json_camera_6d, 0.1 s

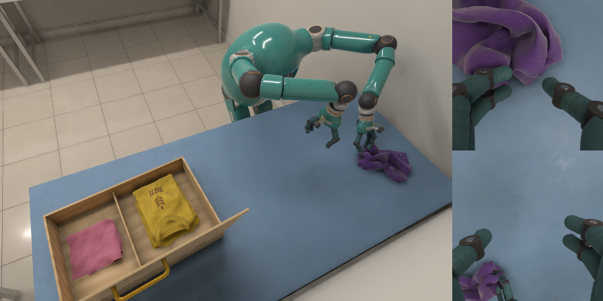R 368 -54 1027, -6 58 82, -60 -67 43, 78, tips 0 -48 145, 12 47 146, -12 47 147. L 657 -15 1242, 18 86 49, -87 37 -32, 32, tips 0 25 145, 12 -24 147, -12 -25 146. Base. Camera 1030, 5 -57 -82
{"right": {"position": [0.368, -0.054, 1.027], "rotation": [-0.796, 0.463, -0.389, -0.602, -0.674, 0.429], "gripper": 0.078, "thumb": [0.000, -0.048, 0.145], "index": [0.012, 0.047, 0.146], "middle": [-0.012, 0.047, 0.147]}, "left": {"position": [0.657, -0.015, 1.242], "rotation": [0.449, 0.367, -0.815, -0.875, 0.366, -0.317], "gripper": 0.032, "thumb": [0.000, 0.025, 0.145], "index": [0.012, -0.024, 0.147], "middle": [-0.012, -0.025, 0.146]}, "base": [0.000, 0.000, 0.000]}

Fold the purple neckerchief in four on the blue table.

{"right": {"position": [0.368, -0.054, 1.027], "rotation": [-0.796, 0.463, -0.388, -0.601, -0.674, 0.429], "gripper": 0.079, "thumb": [0.000, -0.049, 0.145], "index": [0.012, 0.048, 0.146], "middle": [-0.012, 0.048, 0.147]}, "left": {"position": [0.660, -0.002, 1.249], "rotation": [0.448, 0.366, -0.815, -0.875, 0.365, -0.317], "gripper": 0.035, "thumb": [0.000, 0.026, 0.146], "index": [0.012, -0.026, 0.147], "middle": [-0.012, -0.025, 0.147]}, "base": [0.000, 0.000, 0.000]}
